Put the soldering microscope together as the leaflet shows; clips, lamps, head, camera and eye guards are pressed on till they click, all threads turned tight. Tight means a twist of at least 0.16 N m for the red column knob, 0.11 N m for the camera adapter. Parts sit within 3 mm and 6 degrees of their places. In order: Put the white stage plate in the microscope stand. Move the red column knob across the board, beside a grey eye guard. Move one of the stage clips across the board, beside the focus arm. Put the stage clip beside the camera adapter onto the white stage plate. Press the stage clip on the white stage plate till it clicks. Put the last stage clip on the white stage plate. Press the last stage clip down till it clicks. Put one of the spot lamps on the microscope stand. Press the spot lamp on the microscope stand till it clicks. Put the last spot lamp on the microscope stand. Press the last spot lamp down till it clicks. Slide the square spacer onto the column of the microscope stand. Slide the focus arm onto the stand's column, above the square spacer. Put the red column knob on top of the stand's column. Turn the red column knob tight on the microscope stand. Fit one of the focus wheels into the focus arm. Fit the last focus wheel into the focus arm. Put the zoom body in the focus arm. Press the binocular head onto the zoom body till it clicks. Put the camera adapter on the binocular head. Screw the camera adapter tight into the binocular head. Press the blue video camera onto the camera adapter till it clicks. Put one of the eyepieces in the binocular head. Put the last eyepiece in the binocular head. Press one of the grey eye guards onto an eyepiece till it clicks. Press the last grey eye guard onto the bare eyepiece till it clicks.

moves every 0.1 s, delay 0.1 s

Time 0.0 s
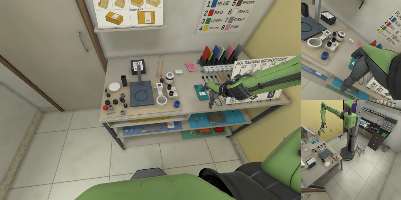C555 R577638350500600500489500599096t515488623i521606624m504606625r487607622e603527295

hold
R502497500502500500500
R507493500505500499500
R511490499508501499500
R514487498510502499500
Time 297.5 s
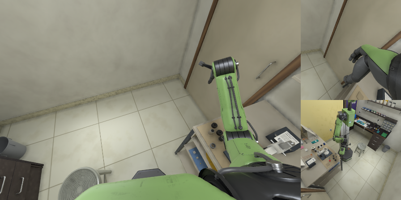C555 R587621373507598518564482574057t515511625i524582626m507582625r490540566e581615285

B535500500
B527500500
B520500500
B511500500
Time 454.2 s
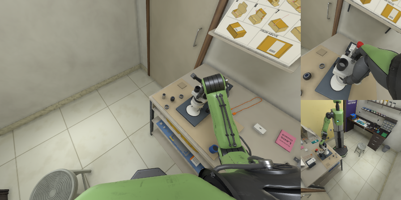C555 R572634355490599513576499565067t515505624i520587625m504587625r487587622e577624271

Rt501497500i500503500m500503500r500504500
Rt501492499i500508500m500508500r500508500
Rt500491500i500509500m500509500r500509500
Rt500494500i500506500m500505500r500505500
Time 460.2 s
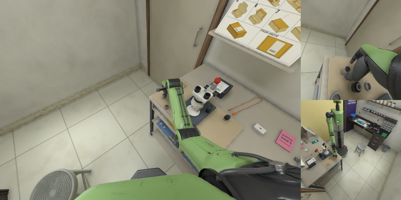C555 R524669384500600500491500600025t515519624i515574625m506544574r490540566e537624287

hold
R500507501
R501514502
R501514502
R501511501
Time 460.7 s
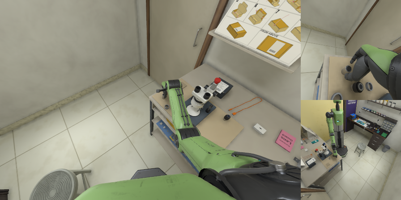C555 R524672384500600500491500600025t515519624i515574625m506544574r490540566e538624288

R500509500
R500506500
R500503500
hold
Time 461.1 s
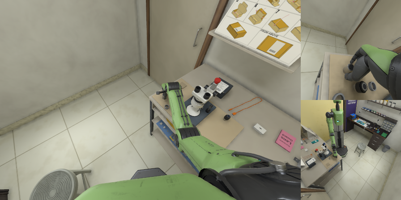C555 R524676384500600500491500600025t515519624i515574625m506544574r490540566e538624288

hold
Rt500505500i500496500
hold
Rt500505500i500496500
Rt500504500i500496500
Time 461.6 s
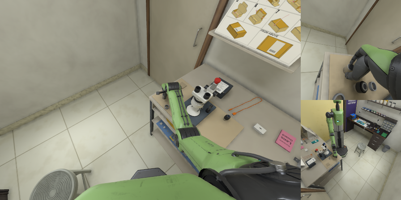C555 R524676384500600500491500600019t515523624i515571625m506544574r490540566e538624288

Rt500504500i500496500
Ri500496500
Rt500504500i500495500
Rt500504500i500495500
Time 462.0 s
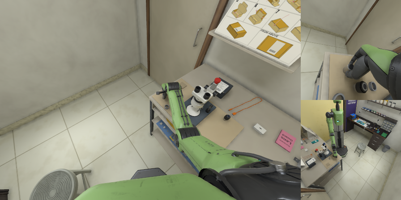C555 R524676384500600500491500600013t515528624i515566626m506544574r490540566e538624288

Rt500499500i500498500
Rt500503499i500496499
Rt500508498i501492498m500500497r500500498
Rt501512497i502489497r500500497
Rm500500497
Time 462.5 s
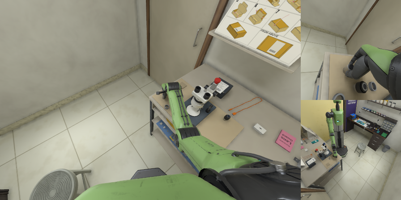C555 R524676384500600500491500600012t515528624i515565625m506544574r490540566e538624288

Rt501512497i501489497m500500497r500500497
Rm500500497r500500497
Rm500500497
Rm500500497r500500497
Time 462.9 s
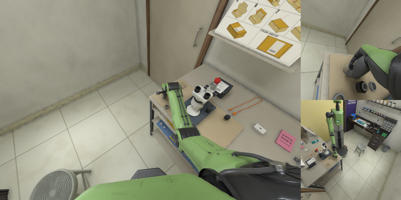C555 R524676384500600500491500600011t515529624i515565625m506544570r490540562e538624288

R500498500
R500492500m500500497r500501497e500492499
R500483500e500483499
R500476500m500500497r500501498e500479500
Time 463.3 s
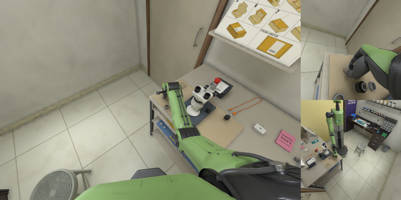C555 R524676384500600500491500600011t515529624i515565625m506544566r490541558e537623288

R500474499e500480499
R500477499e500480499
R500479500m500501499r500501499e500479500
R500480500e500479500
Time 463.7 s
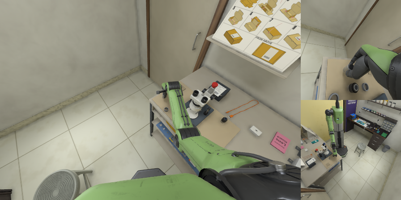C555 R524675384500600500491500600011t515529624i515565625m506544563r490541557e538623288

R500481500e500479500
R500486500e500479500
hold
hold
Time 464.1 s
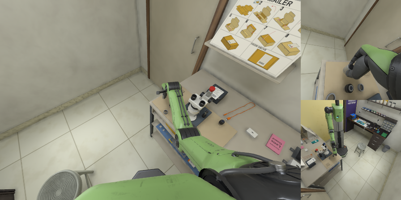C555 R524677384500600500491500600011t515529624i515565625m506545563r490542556e538624288

hold
hold
hold
R505493499500502500500
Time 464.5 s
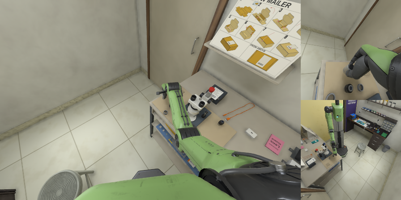C555 R524677384500600500491500600011t515529624i515565625m506545563r490542556e538624288

R512487498500504500500
R519481497499505500500
R523477496499506499500
R528471493499507499500
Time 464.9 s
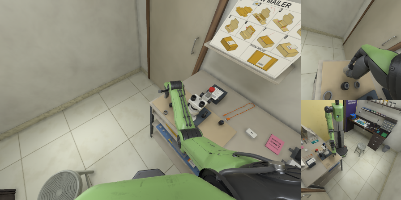C555 R530670383500600499497501600011t515529624i515565625m506545563r490542556e542625287

R530466490498509499500
R530463487498509498500
R529463484499509498500
R528464480499509498500
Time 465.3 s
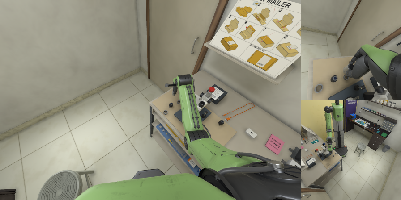C555 R541658380502600498508502600011t515529624i515565625m506545563r490542556e548625285

R526463478499510498500
R523464476499510498500
R522465473499509498500
R521467470500510498500
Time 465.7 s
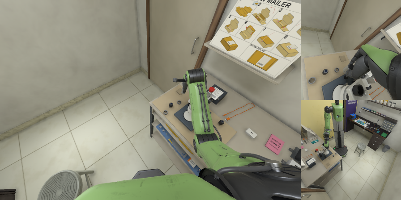C555 R552642370504600497522502597011t515529624i515565625m506545563r490542556e557625283

R522470470500512499500
R524483478500515500500
R526496487501516501500
R525505495502516502500
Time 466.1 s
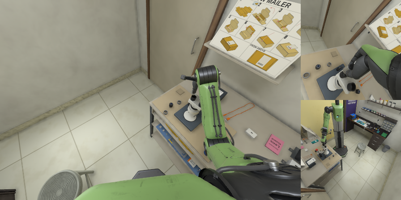C555 R564630358505600497543500590011t515529624i515565625m506545563r490542556e569624279

R524510499502514502500
R521514500502511501500
R516516499502508501500
R510515499501505501500
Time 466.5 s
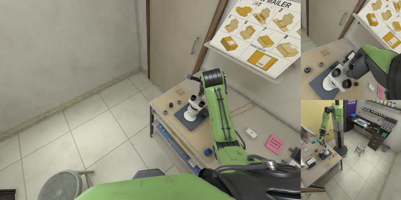C555 R572634358502600500558499582011t515529624i515565625m506545563r490542556e574623276

R506512499
R503506500
hold
R500500500
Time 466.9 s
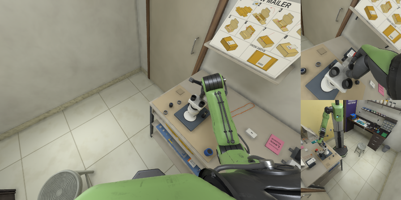C555 R575640357501600500562499579011t515529624i515565625m506545563r490542556e576624273

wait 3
R500500500
R500501500
R500503500
R500504500
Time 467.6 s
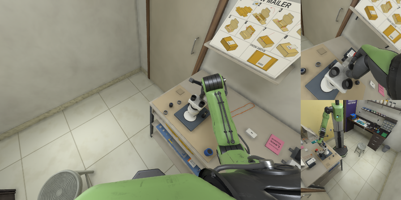C555 R575640358501600500561499579011t515529624i515565625m506545563r490542556e576624273

R499504500
R499503500
R500503500
R500502500
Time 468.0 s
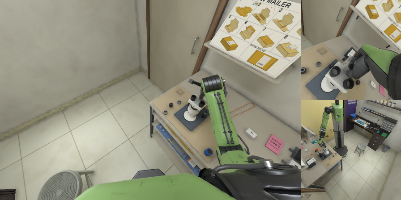C555 R575642358501600500561499579011t515529624i515565625m506545563r490542556e576624272

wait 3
R500500500
hold
hold
Rt501506498i501494498m500500501r500500501
Rt500496500i500504500m500500502r500499502
Rt498495500i501505500m500500503r500499503
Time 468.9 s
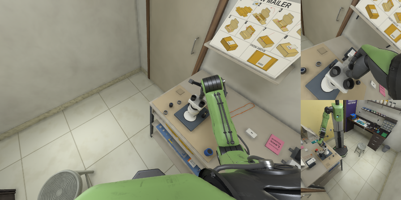C555 R575642358501600500561499579012t515528624i515565625m506545564r490542557e576624272

Rt493497500i507503500m500500503
Rt487502500i512498500r500500502
Rt485507500i514494500m500500502r500500502
Rt490508500i510492500
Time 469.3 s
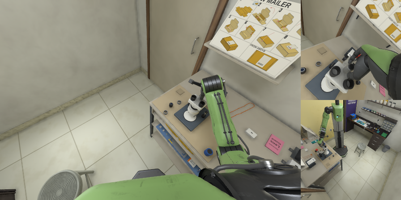C555 R575642358501600500561499579014t503527624i527566625m506545567r490541560e576624272

Rt498510500i502491499m500500502
Rt506512499i495489498r500500501
Rt510513499i493487497
Rt511507499i495491497
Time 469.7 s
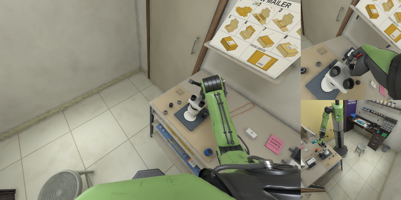C555 R575642358501600500561499579002t501535624i529559625m506545568r490541561e576624272

Ri495492497
Rt511507499m500500501r500500501
Rt512508498i494492496
Rt512509497i494492496
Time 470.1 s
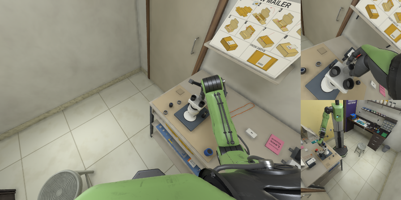C555 R575642358501600500561499579005t504533625i526560626m506545569r490541562e576624272

Rt512509497i493491496
Rt512511496i494490496
Rt511512496i495489496
Rt510513496
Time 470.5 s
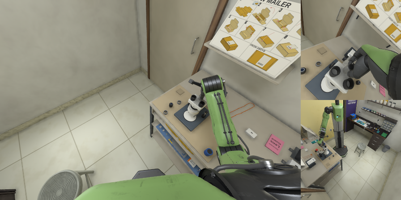C555 R575642358501600500561499579010t510529624i519564625m506545569r490541562e576624272

Rt504499500i497502500
Rt502496500i499505500
Rt500496500i500505500
Rt496497500i504503500
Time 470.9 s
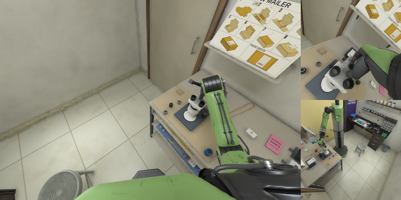C555 R575642358501600501561499579016t515526624i515568625m506545570r490541562e576624272

Rt489501500i510499500
Rt485505500i514495500
Rt487508500i513493500
Rt495509500i506492500
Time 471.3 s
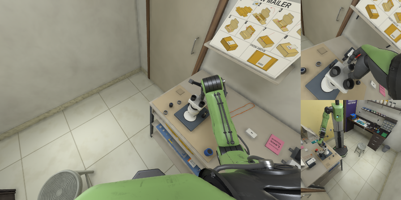C555 R575642358501600500561499579012t500528625i529565625m506545570r490541562e576624272

Rt504511499i498489498
Rt510513499i493487497
Rt511508499
Rt510506499
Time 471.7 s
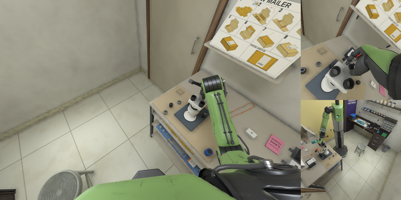C555 R575642358501600500561499579000t501536624i529558625m506545570r490541562e576624272

Rt511506499i495492497
Ri494492496
Rt511508498i493492496
Rt512509497i493491496
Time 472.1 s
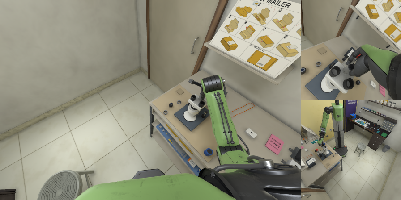C555 R575642358501600500561499579006t505532625i525561625m506545570r490541562e576624272

Rt512510496i494490496
Rt512511496i495489496
Ri496488496
Rt504500500i496501500
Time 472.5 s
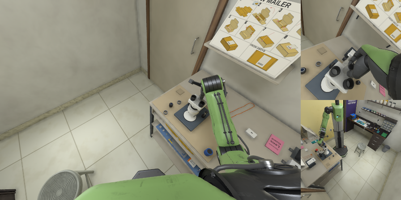C555 R575642358501600500561499579011t512529625i518564625m506545570r490541562e576624272

Rt502497500i498504500
Rt501496500i500505500
Rt498497500i502504500
Rt492499500i508501500
